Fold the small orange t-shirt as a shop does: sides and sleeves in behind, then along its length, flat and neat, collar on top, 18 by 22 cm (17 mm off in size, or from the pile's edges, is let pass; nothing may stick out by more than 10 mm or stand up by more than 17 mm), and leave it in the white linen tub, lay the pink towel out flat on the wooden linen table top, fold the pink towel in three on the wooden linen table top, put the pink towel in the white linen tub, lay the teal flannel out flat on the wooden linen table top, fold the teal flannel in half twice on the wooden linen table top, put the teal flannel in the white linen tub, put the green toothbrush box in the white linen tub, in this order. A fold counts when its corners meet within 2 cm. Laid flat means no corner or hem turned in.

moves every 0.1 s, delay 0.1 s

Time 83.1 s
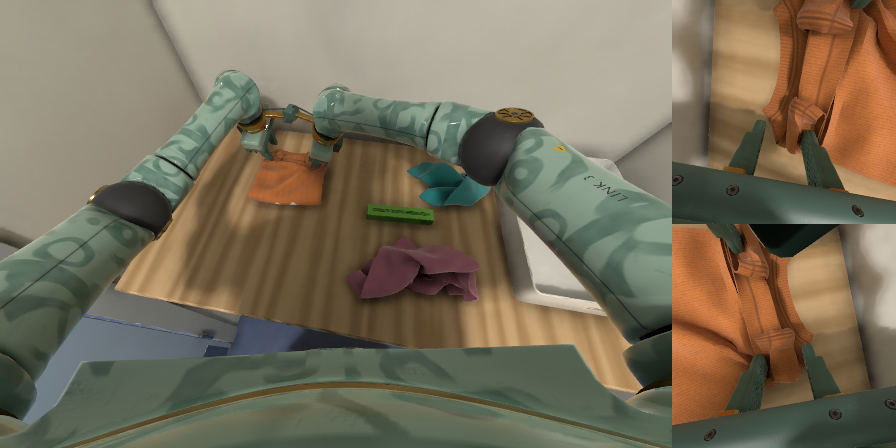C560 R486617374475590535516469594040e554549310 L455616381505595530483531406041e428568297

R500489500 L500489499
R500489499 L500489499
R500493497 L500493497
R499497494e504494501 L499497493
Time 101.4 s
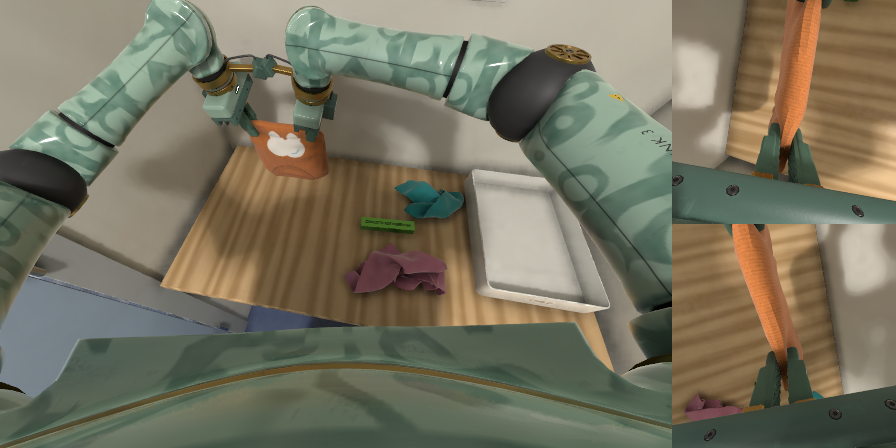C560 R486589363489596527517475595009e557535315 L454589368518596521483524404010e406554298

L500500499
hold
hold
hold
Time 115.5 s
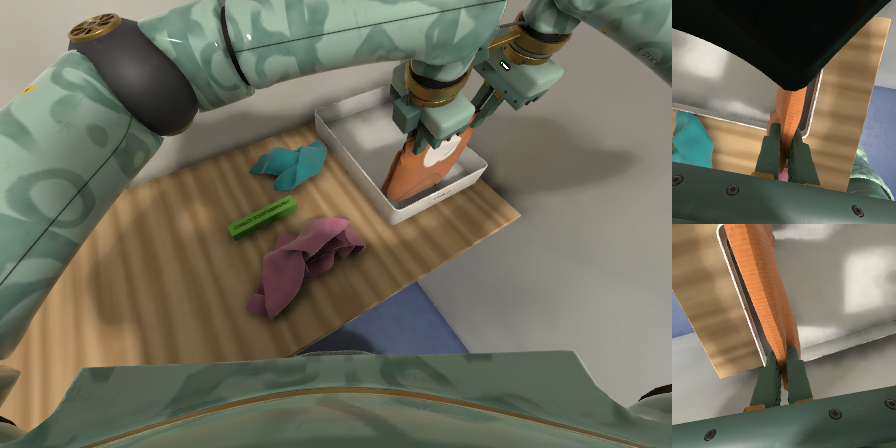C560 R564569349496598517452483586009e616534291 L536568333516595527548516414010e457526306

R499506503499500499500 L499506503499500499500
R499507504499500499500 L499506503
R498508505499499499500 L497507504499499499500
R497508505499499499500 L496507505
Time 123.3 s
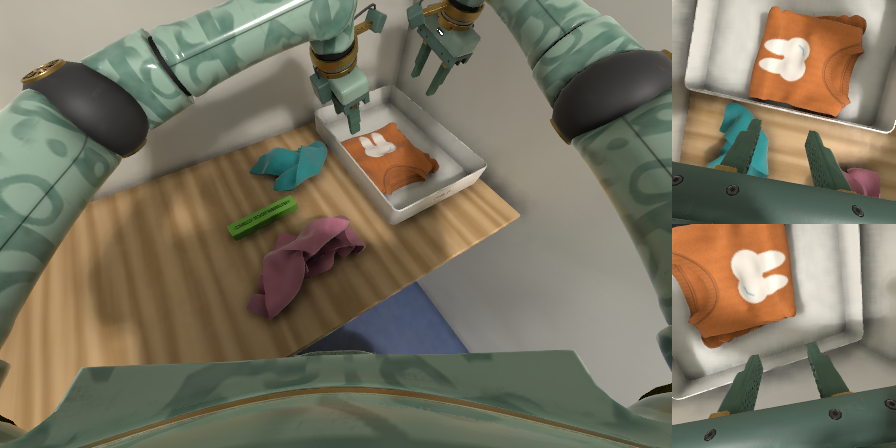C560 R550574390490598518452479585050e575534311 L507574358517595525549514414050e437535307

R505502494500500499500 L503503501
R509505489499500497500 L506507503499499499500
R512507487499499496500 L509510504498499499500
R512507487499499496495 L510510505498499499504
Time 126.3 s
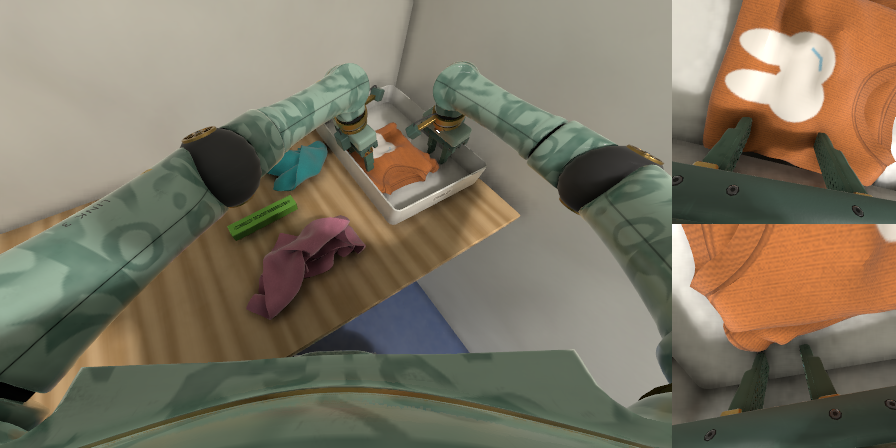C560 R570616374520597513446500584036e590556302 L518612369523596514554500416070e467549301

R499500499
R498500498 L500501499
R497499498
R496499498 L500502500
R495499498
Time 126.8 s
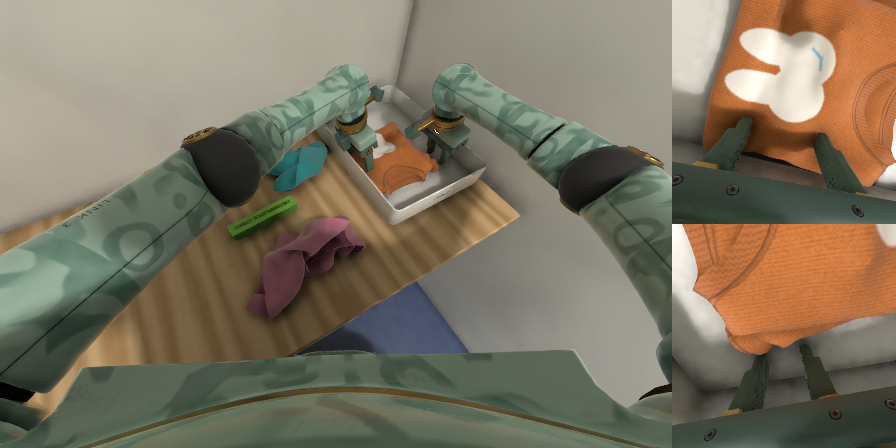C560 R569616374520597513447500584036e590556302 L518612369523596515554500416070e467549301

R495499497
R495500497
R495500497
R495499496500499501500
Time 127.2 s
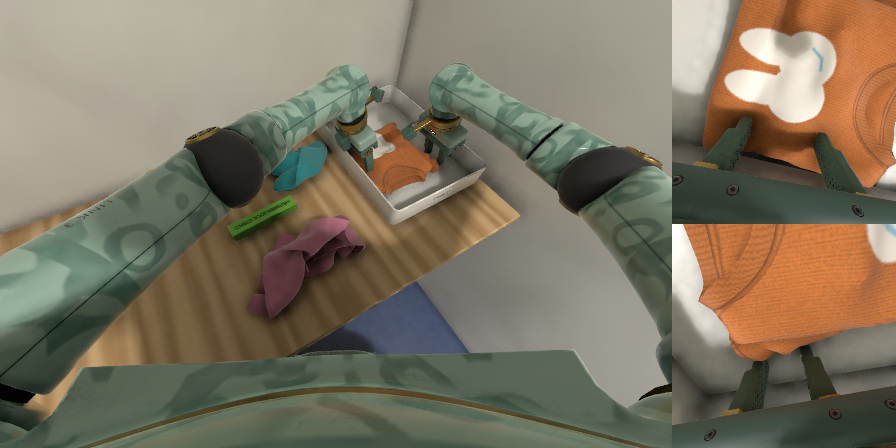C560 R567616373520597513447500584036e590556302 L518613370523596514554500416070e468549300

R494499496499500502500
R494500496498500502500
R494499497498500503500
R495499497498500503500
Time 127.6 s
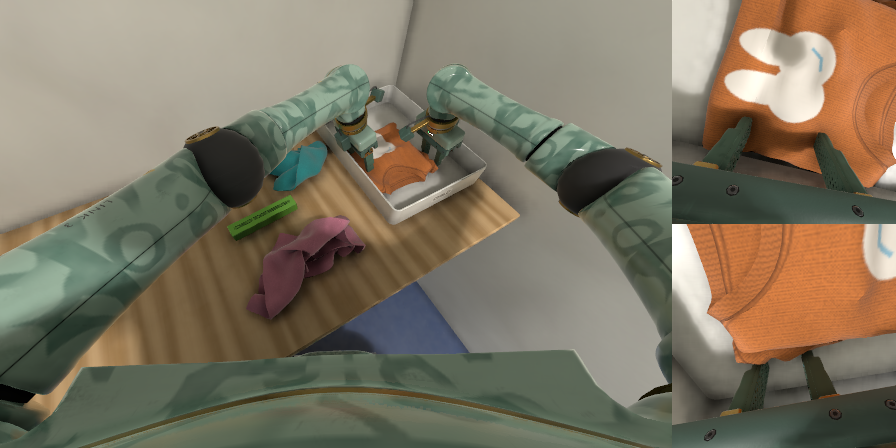C560 R565616371518598512446500584036e590556302 L518613370523596514554500416070e468549300

R495499497499500502500
R495499497499500502500
R496499498499500502500
R497499498499500502500
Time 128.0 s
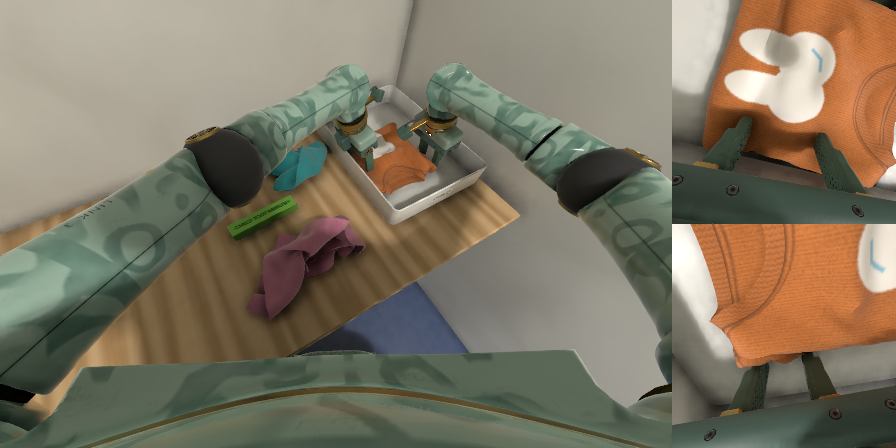C560 R563615370515598510446500584036e590557302 L518613370523596514554500416070e468548300

R497499498499500502500
R498499498499500502500
R499499499499500501500
hold
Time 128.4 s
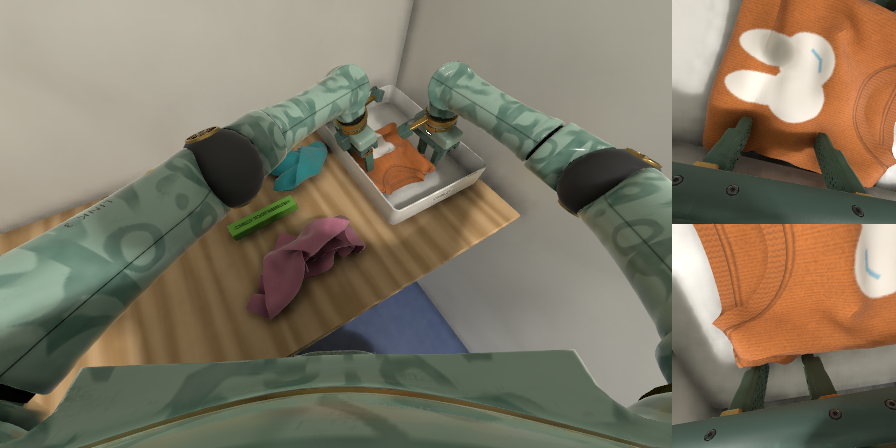C560 R562615370512599508446500584036e590557302 L518613370523596514554500416070e468549300

hold
hold
R499499499
R497499498
R497499498
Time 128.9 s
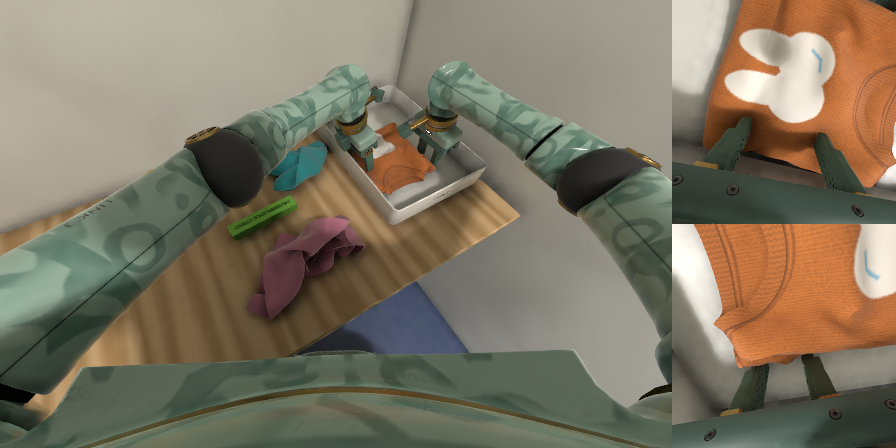C560 R561615369512599508446500584036e590556302 L518613370523596514554500416070e468548300

R497500498
R497500498
hold
R502499501
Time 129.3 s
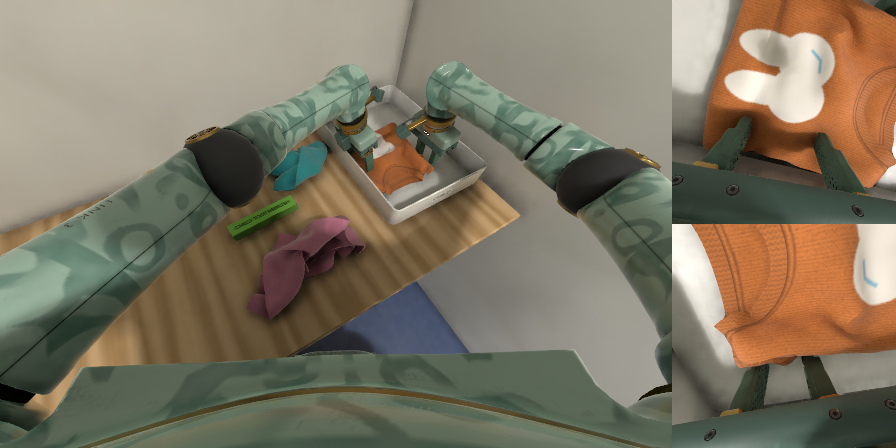C560 R560615369512599508446500584036e590557302 L518613370523596514554500416070e468548300

R505499503
R509498504
R511496505
R509488505
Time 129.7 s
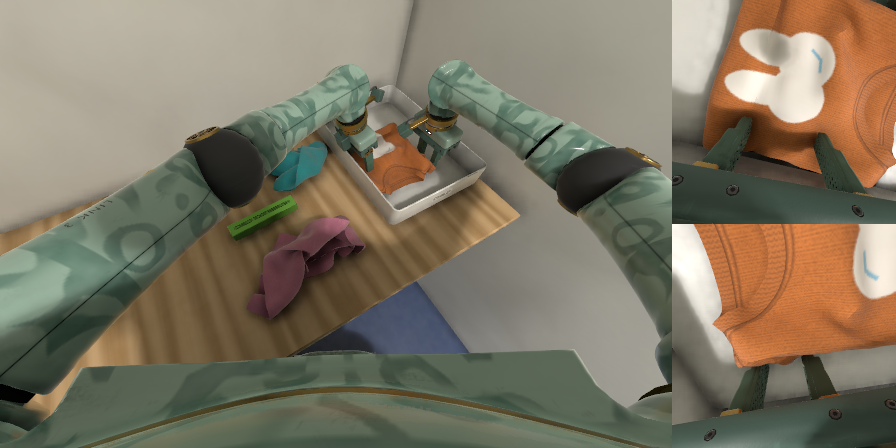C560 R562615370512599507446500584036e590556302 L518613370523596514554500416070e468548300

R506480503
R503472501
R501470500
R500479500
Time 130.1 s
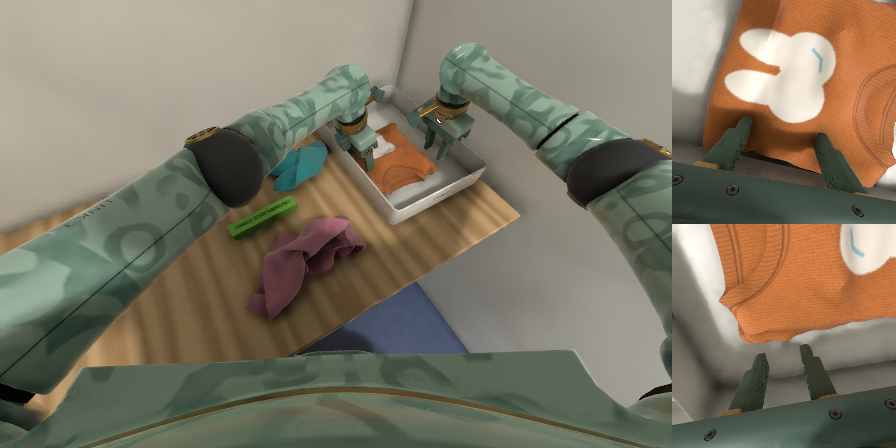C560 R565607371512599508446500584036e592553303 L518613370523596514554500416070e468548300

hold
R500499500
hold
R500500499
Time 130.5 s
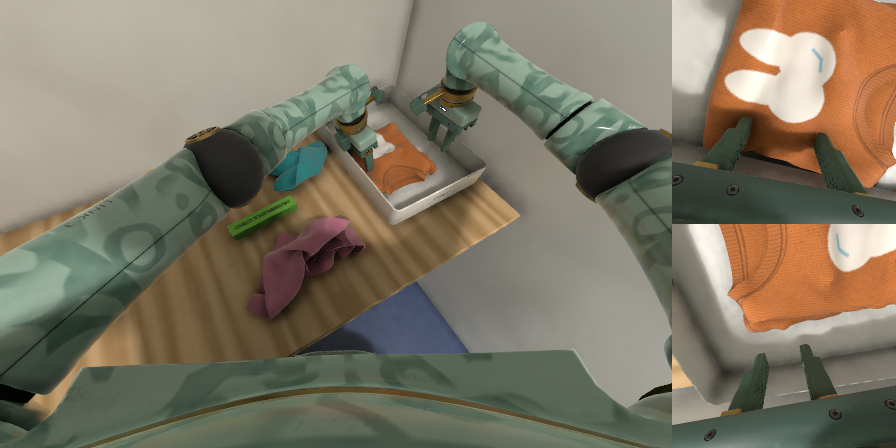C560 R565602372512599508446500584036e592550303 L518613369523596514554500416070e468548300

R502503499
R504507498500500500494
R505511497
R506514497500500500490
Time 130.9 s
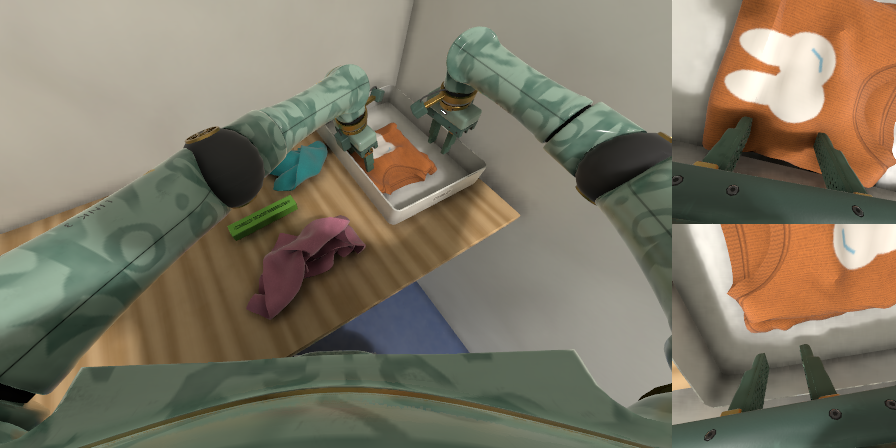C560 R566604371512599508446500584030e593551303 L518613370523596514554500416070e468548300

R505517497
R503518498
R502516499
R500514499
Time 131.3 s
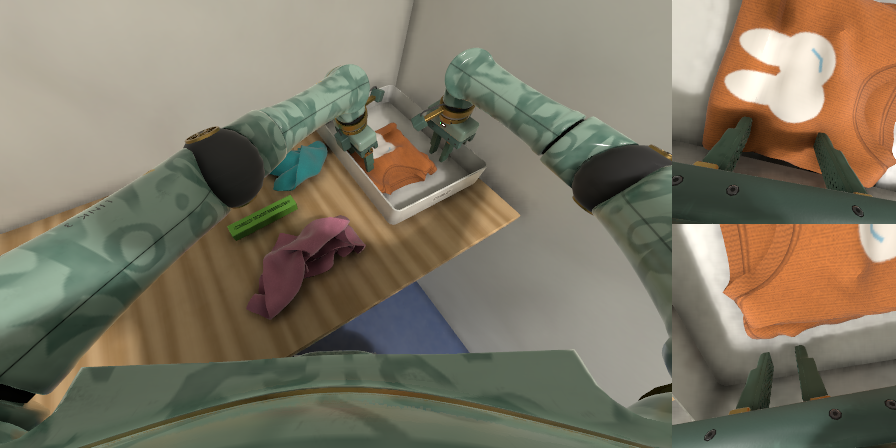C560 R568611370512599507446500584026e594554301 L518613370523596514554500416070e468548300

R500510500
R499508500
R498504499500500501500
R497501498499500502500
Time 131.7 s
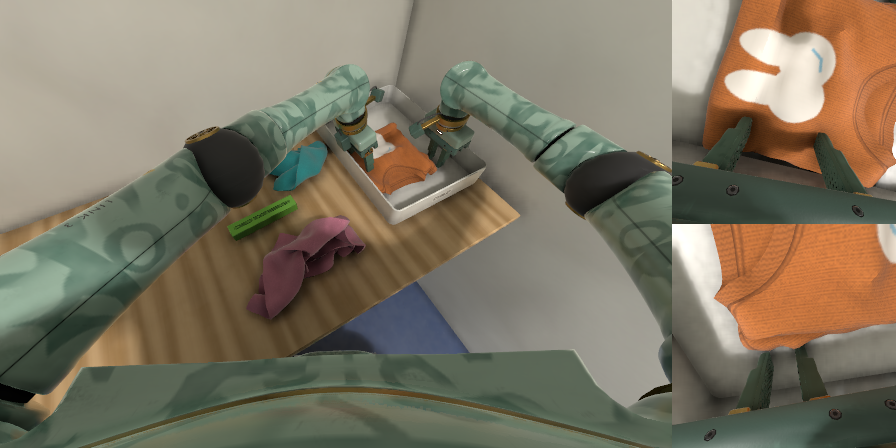C560 R568616370512599507446500584026e593557301 L518613370523596514554500416070e468548300

R497500497499500502500
R495500497499500502500
R494500496499500502500
R493499496498500503500
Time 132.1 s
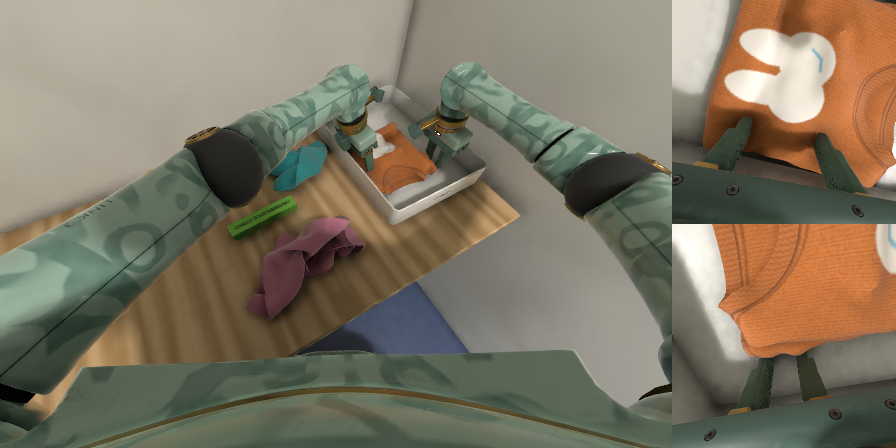C560 R566616369508599506446500584026e593557300 L518613370523596514554500416070e468549300

R493499496497500504500
R492499496497500504500
R492500495497500505500
R491500495497500505500
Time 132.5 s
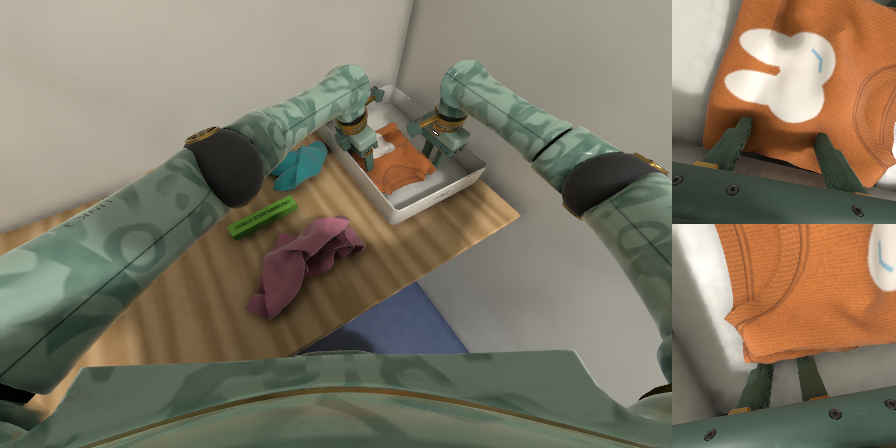C560 R563616367503600502446500584026e592557301 L518613370523596514554500416070e468548300

R492499495497500505500
R492499495497500506500
R493499496497500505500
R494499496497500504500
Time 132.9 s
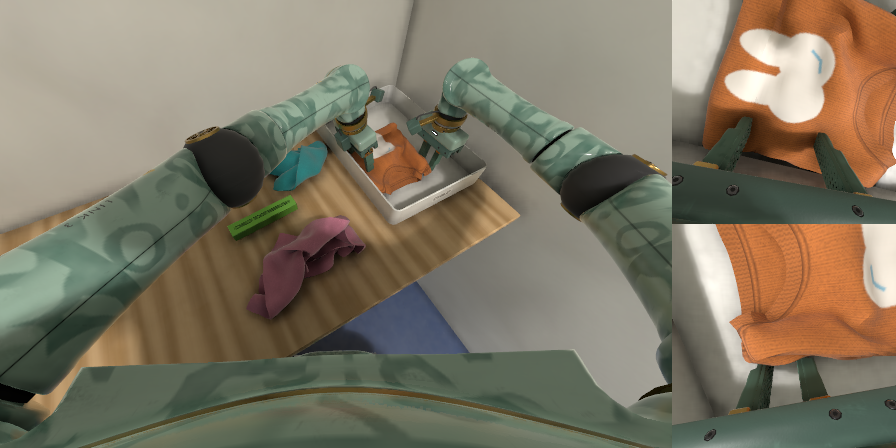C560 R560616365495600497446500584026e592558301 L518613370523596514554500416070e468549300

R495498497497500504500
R496499498498500504500
R497499498499500503500
R497499498499500502500
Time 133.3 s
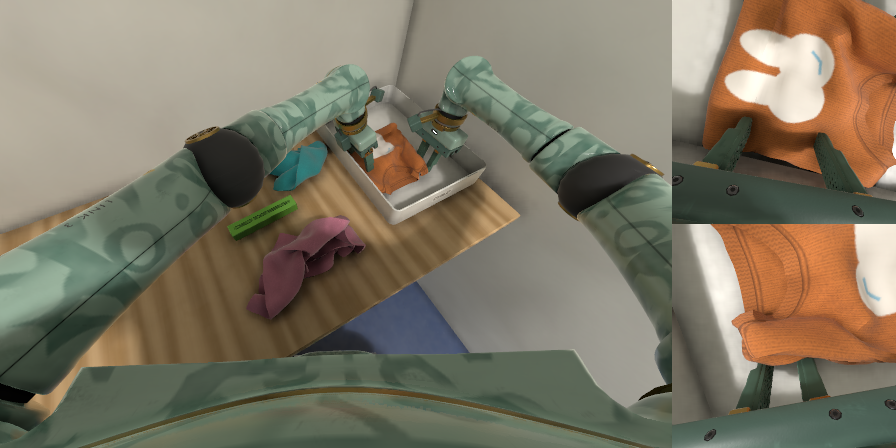C560 R557615364489599494446500584026e591558301 L518613370523596514554500416070e468549300

hold
hold
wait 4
R503500501500500499500
R506500502501500498500
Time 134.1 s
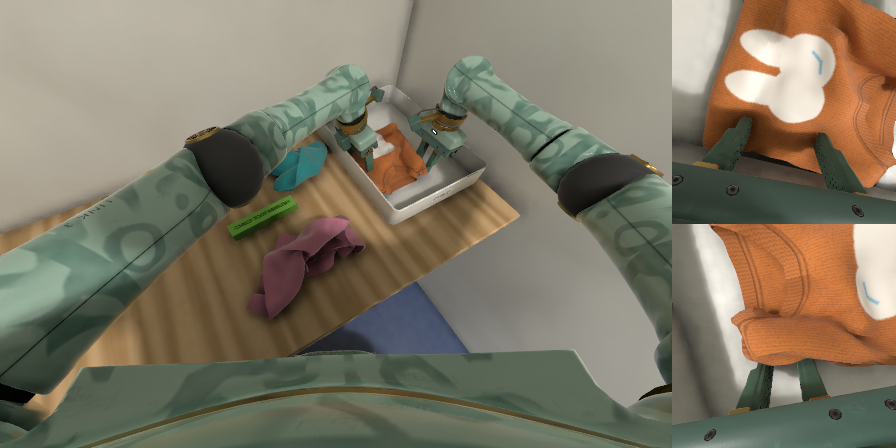C560 R557615364488599493446500584026e591558301 L518613370523596514554500416070e468548300

R508499504502500496500
R510499505503500495500
R511499506504500495500
R511499506504500494500
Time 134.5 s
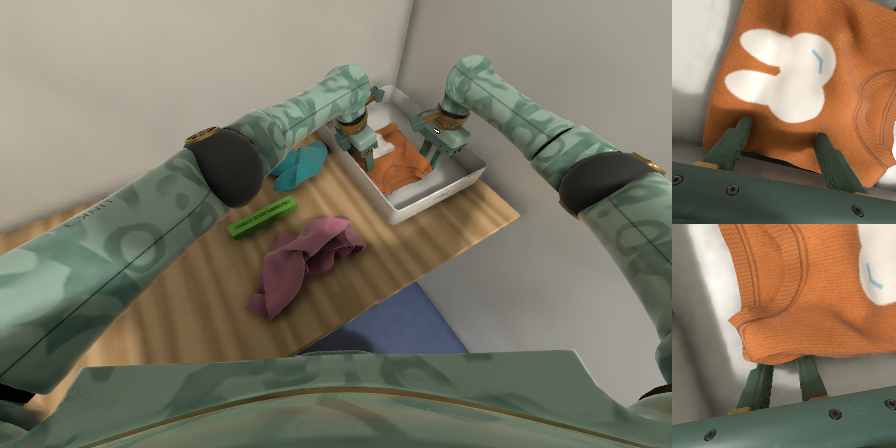C560 R561615366494600496446500584026e591557301 L518613370523596514554500416070e468548300

R510498506504500493500
R509497505504500493500
R508492504504500494500
R506486503504500495500
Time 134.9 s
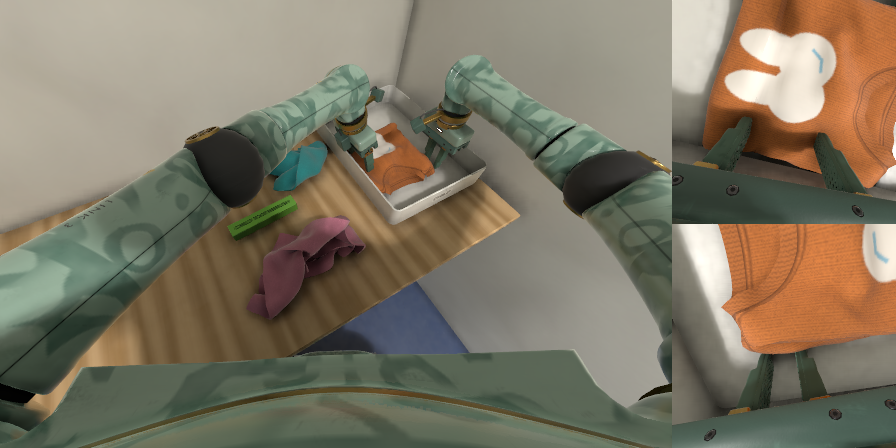C560 R565614368504600502446500584026e592557301 L518613370523596514554500416070e468548300

R504482502503500495500
R503481501502500496500e506489502
R501483501502500497500
R501487500501500498500
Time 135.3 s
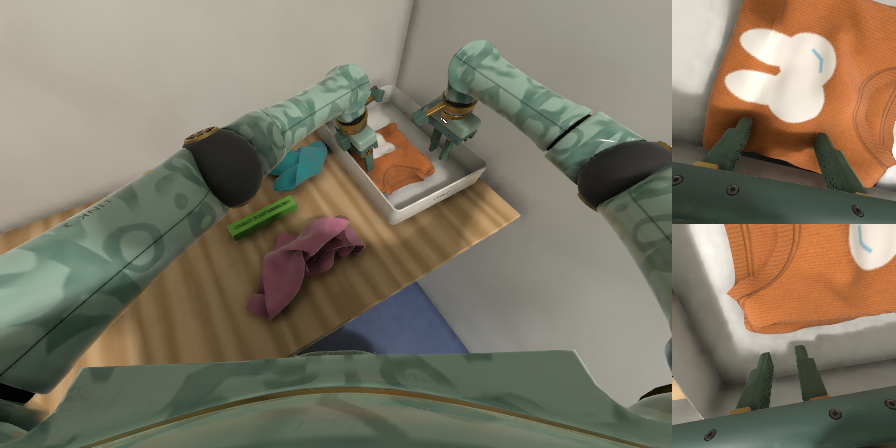C560 R567607369510599507446500584026e594553301 L518612369523596515554500416070e467548300

R501492499
hold
R500499500
hold
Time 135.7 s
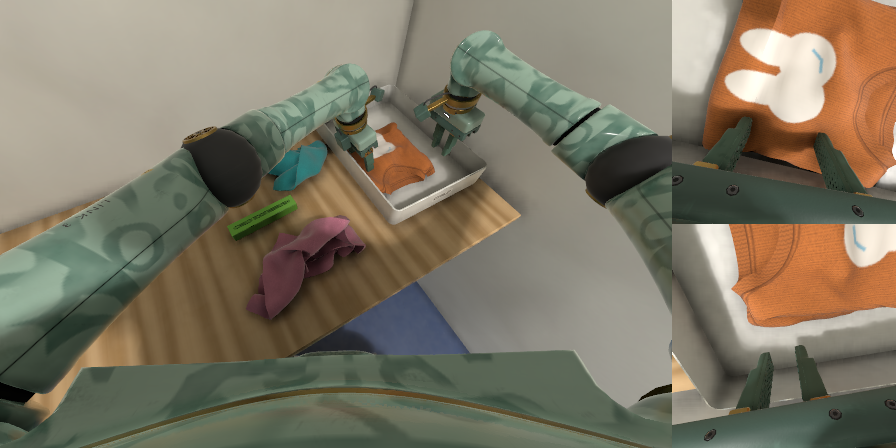C560 R567604369511599507446500584026e595551301 L518612369523596515554500416070e467549301

hold
hold
R495497504502500500500
R490495509503501501495
R486495512504501502500
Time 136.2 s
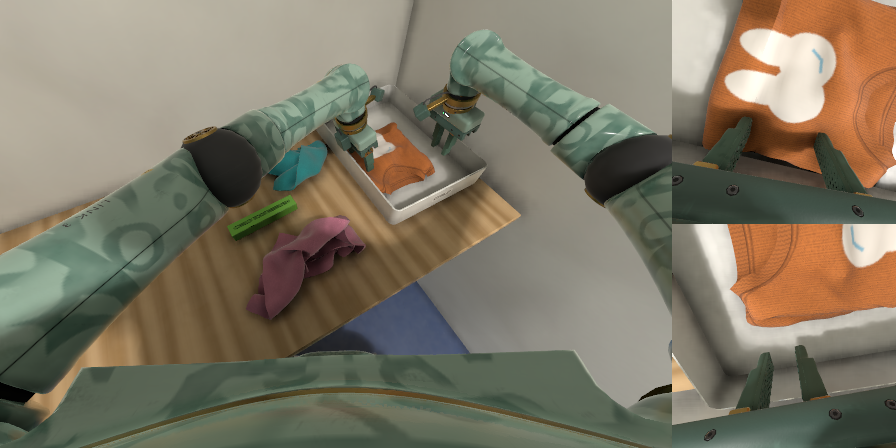C560 R566604370511599508446499584026e595551302 L518612369523596515554500416070e467549301

R485495514504501503496
R483495516505501503500
R481495518506502503494
R479495520507502503500
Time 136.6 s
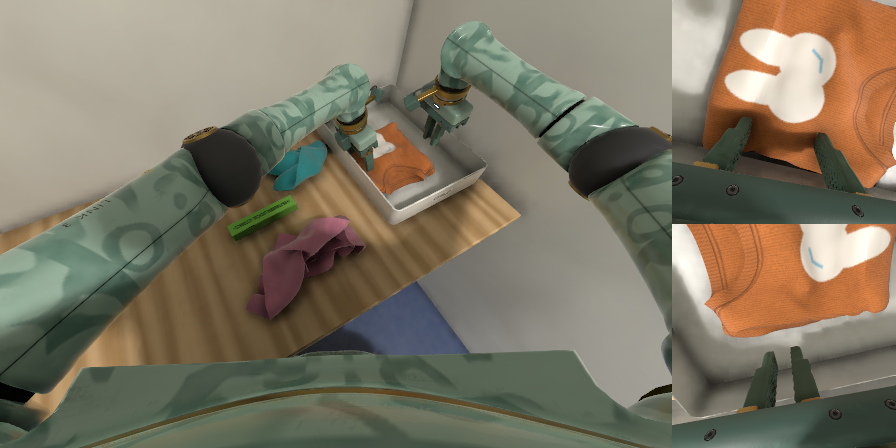C560 R560602376507599514448492585017e589550304 L518612369523596515554500416070e467549301

R478496521507502504500
R476498523508501505500
R475500525508501505500
R475504526508500506500
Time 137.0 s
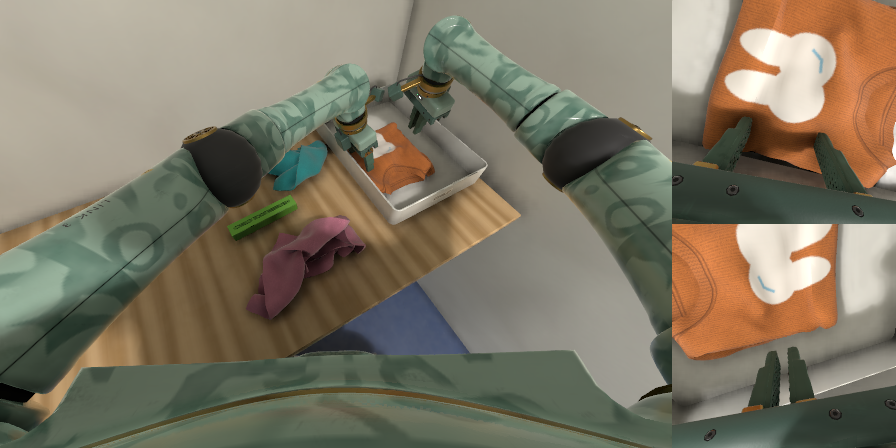C560 R550600385502597523451481585011e581549307 L518612369523596515554500416070e467549301

R476507525508500506489
R483510519507500505500
R491510511505499504500
R497511505
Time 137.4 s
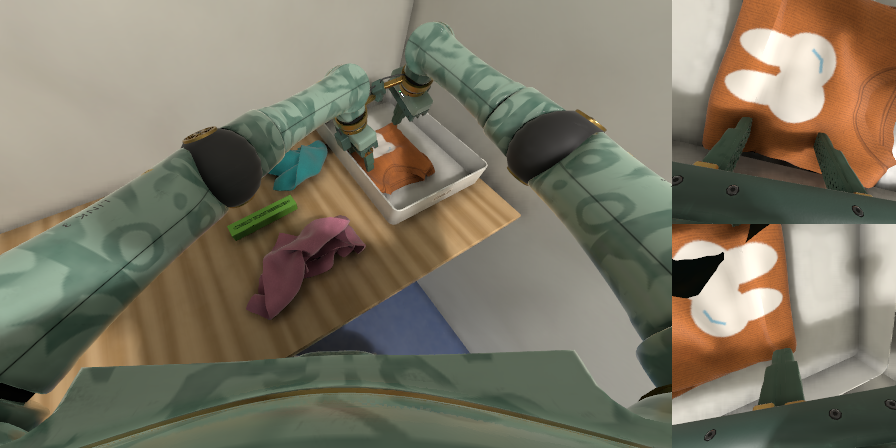C560 R541603395494594532453469583000e569549309 L518612369523596515554500416070e467549301

R499511501
R499510500
R499509500
R500508500
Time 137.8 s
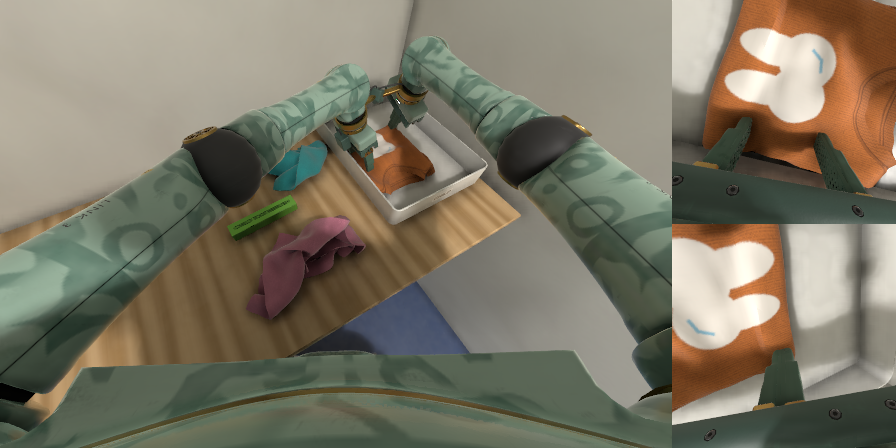C560 R540608396492594534453466582000e567550309 L518612369523596515554500416070e467549301

R500508500
R500507500
R500506500
hold
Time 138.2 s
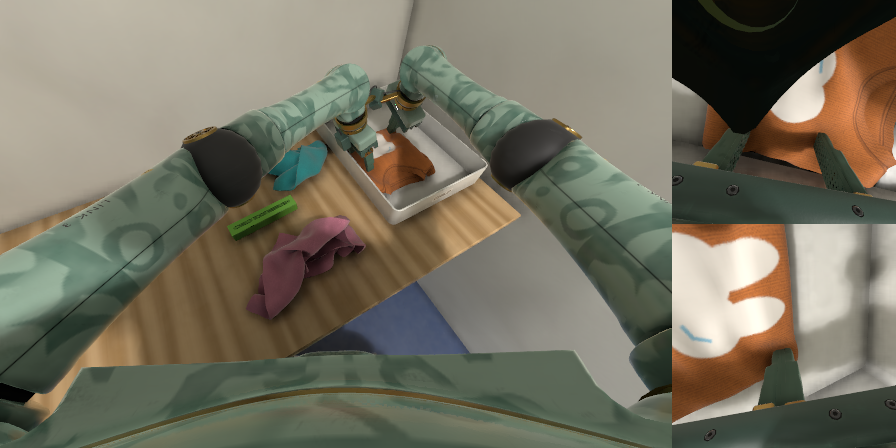C560 R539612396492594534453466582000e565551309 L518612369523596515554500416070e467549301

hold
hold
R500501499 L500498499
R500502500 L500496499
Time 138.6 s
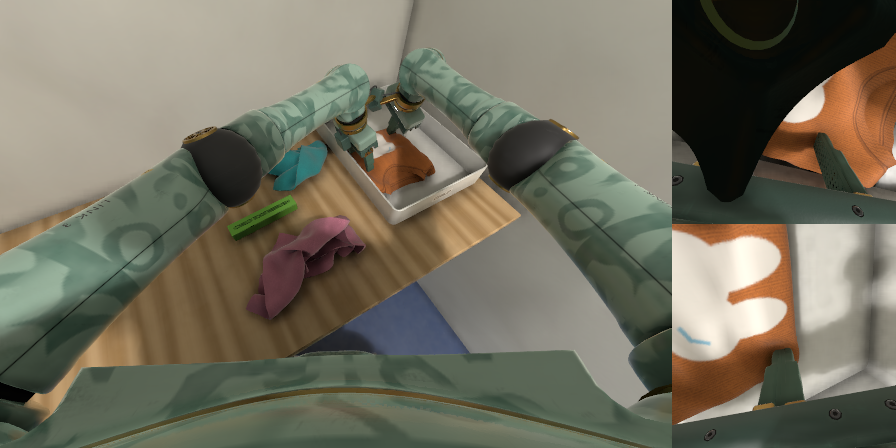C560 R539612397492594535453466582000e565552309 L518612369523596515554500416070e467549301

R500502500 L499494499
R500502499 L499491500500500500514
L500489500
L500488500500500500514
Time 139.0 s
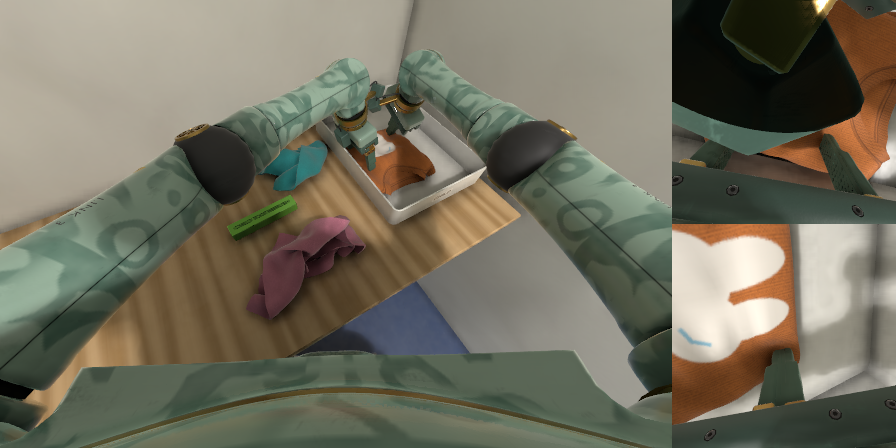C560 R539613397492593535453466582000e564552309 L518609369523596515554500416084e465548301

L499489501
L499490502500500500507
L499493502
L500495501
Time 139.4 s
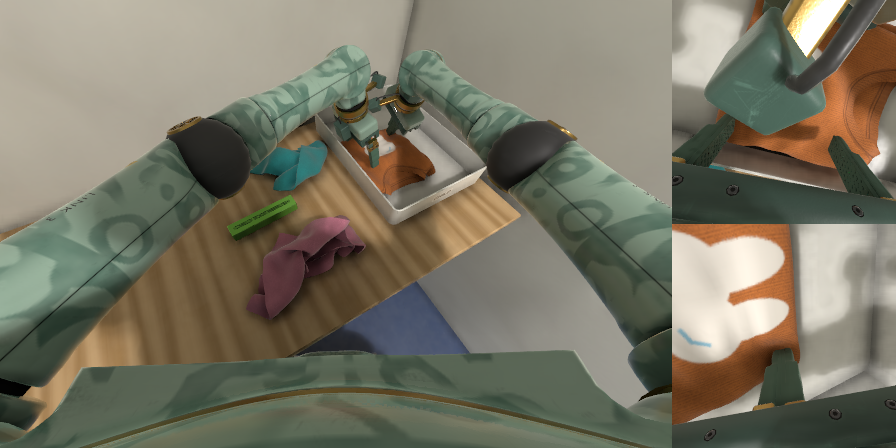C560 R539613397492593535453466582000e564552309 L517605370523596515554500416104e464547302

L500497500
L500498500
hold
hold
R500497499 L500495499
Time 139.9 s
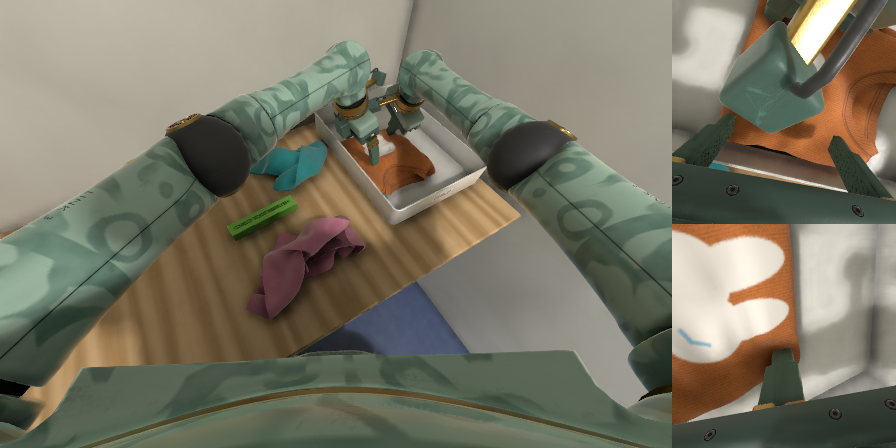C560 R539613397492593535453466582000e564552309 L517604370523596515554500416104e464546302

R500493499 L500491498
R501490499 L499488498
R501487498 L499486497
R501483498 L499484494e487494504
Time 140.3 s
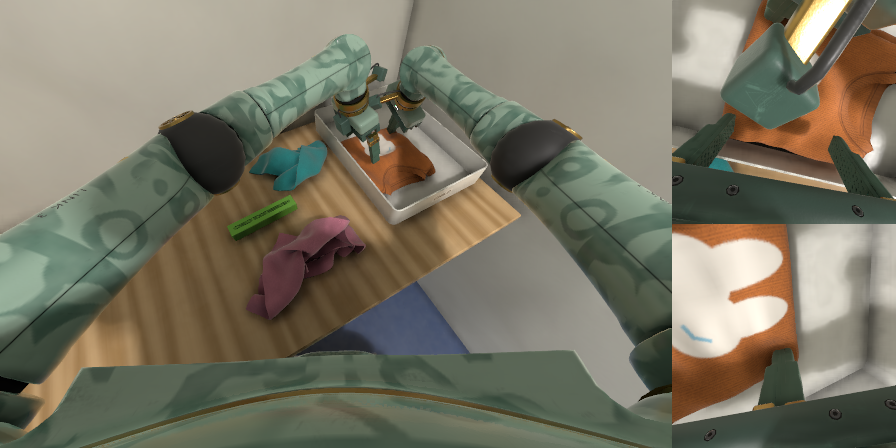C560 R539611396492594535453466582000e566551309 L517601370523596515554500416104e462545303

R501481497 L498482492
R501478495499500500500 L496480490
R502476492497500500500 L495480488501501501500
R501474488495500501500 L491479483
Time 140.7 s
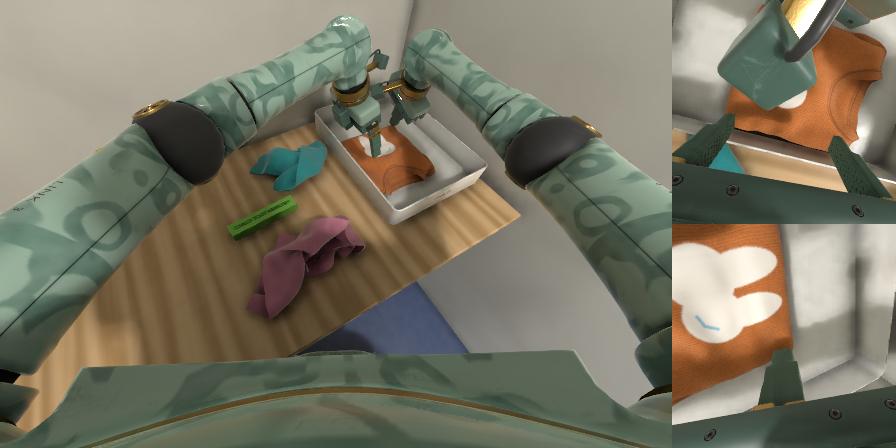C560 R540603395492594534453466582000e571550309 L516593367523596515554500416104e455543305

R501473483494499501500e513489501 L487479478501502502500
R499473478493499500500e515489500 L483480473502502502500
R499474475493499500500 L480482470502502502500
R499477474494499500500 L479485469501502502500
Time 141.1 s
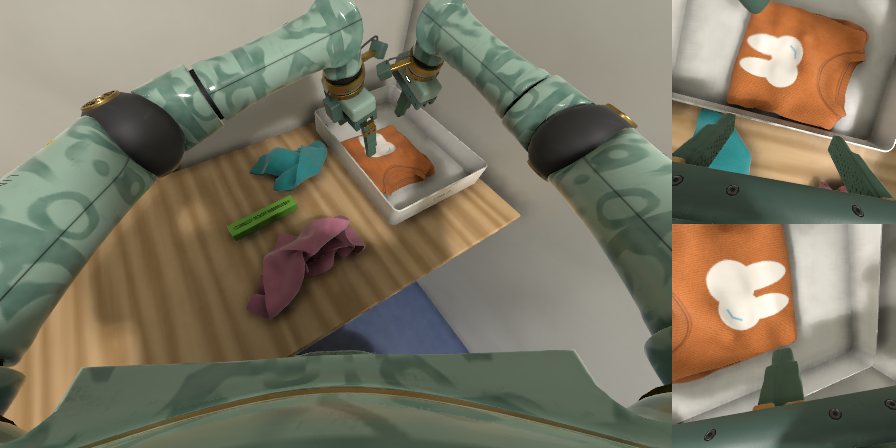C560 R540592389492596527453472584000e576546309 L511585358521596518552505415104e441542306

R498478475494499500500 L480487471
R498481476495499500500 L482489473500501501500
R499484478495500500500 L483491475500501502500
R499487481496500500500 L485493478
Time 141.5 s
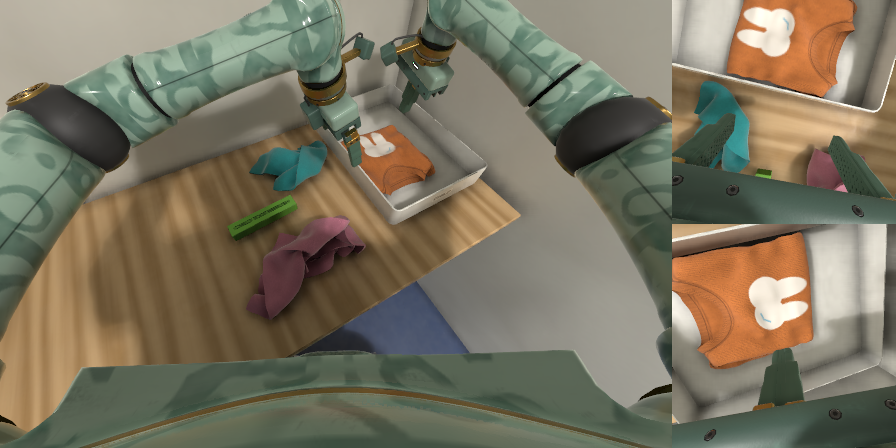C560 R540582378492598520452479585000e583543308 L503579346520596520551508414104e427539305

R499489485497499500500 L488494482500501501500
R499493491 L493496490
hold
hold
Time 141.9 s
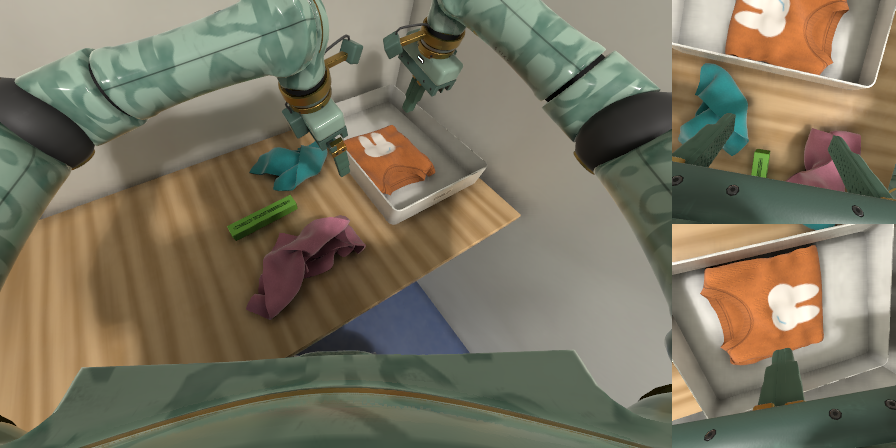C560 R540578372492598516451482585000e587541307 L498576339518596521550509414104e420537304

hold
R505505498499500500510
R511511497498500499500
R515515497498499498500
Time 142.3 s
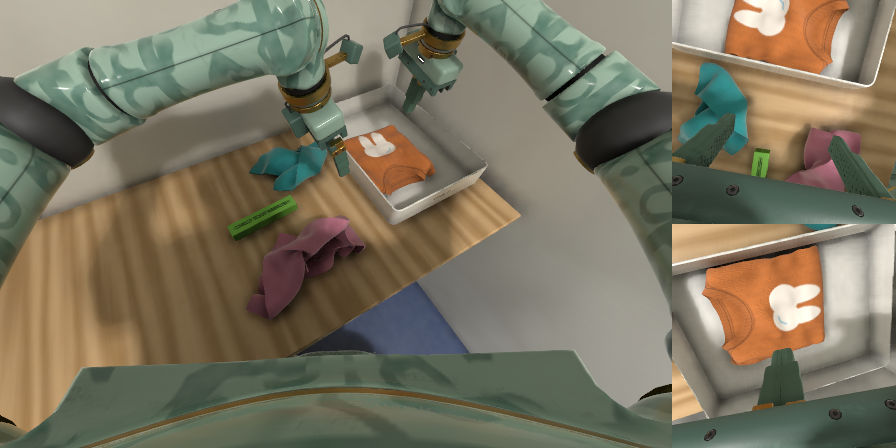C560 R541579372492599515451483585010e587542307 L498576339518596520549509414104e421537304

R516516498498499498507
R516517497497499498500
R517518497497499498510
R518520497497499497500
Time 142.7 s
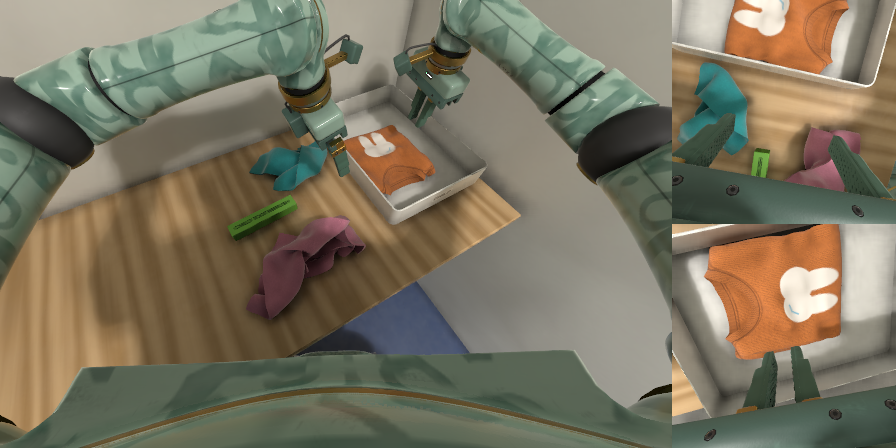C560 R547586371494599511449487585017e590545305 L498576339518596520549509414104e421537304

R518522496496499496511
R516522497496499496500
R513523497496499496506
R508523497497498497500
